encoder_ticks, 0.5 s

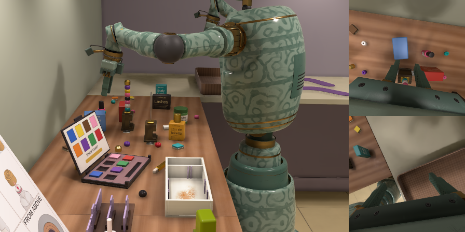R joints 84 68 -46 133 141 -131 90, 409 -281 239, 25 8 -97, 34 -94 0, 110. L joints 99 86 -85 112 113 -102 83, 452 465 143, 19 8 -98, 40 -91 0, 38. Torso joints 256. Base. Camera -485 1662 499, 46 -84 -28, -88 -48 2
3004,2822,1526,3564,3656,560,3072,110,3171,3022,1082,3326,3339,882,2989,38,256,0,0,2048

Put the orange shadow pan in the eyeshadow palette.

3003,2823,1527,3564,3656,561,3071,110,3177,2784,1078,3253,3325,833,3204,38,256,0,0,2048
